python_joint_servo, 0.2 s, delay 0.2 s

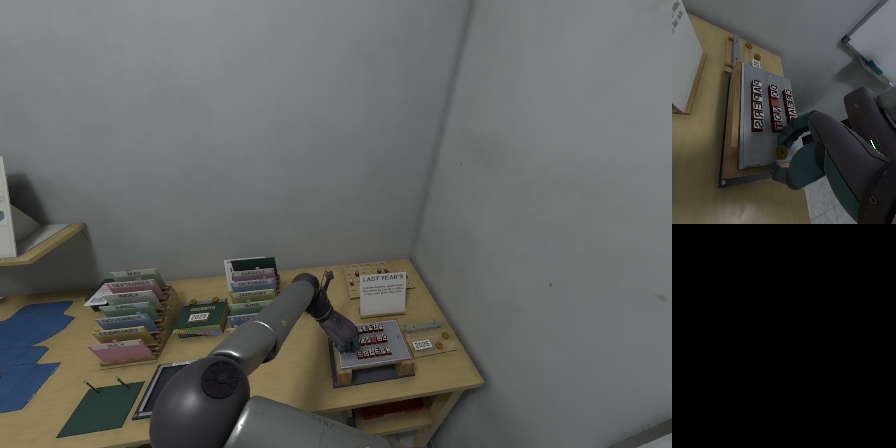R joints -73 60 -68 102 27 76 113, 415 101 106, 2 3 -100, -47 -88 -3, 35, tips 15 22 124, 24 72 125, 6 72 125, -10 40 66, -22 39 59. Torso joints 657. Base. Camera 31 149 784, 84 -6 -54, -7 -100 0
arm.servo_j([-1.282, 1.053, -1.188, 1.785, 0.477, 1.321, 1.980])
arm.gripper.move(0.035)
arm.move_thumb(0.015, 0.022, 0.124)
arm.move_index(0.024, 0.072, 0.125)
arm.move_middle(0.006, 0.072, 0.125)
arm.move_ring(-0.010, 0.040, 0.066)
arm.move_little(-0.022, 0.039, 0.059)
torso.move(0.657)
base.move(0.000, 0.000, 0.000)

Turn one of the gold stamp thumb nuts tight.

arm.servo_j([-1.284, 1.051, -1.189, 1.791, 0.477, 1.318, 1.980])
arm.gripper.move(0.000)
arm.move_thumb(0.017, 0.051, 0.116)
arm.move_index(0.023, 0.057, 0.122)
arm.move_middle(0.006, 0.056, 0.120)
arm.move_ring(-0.010, 0.040, 0.063)
arm.move_little(-0.021, 0.039, 0.056)
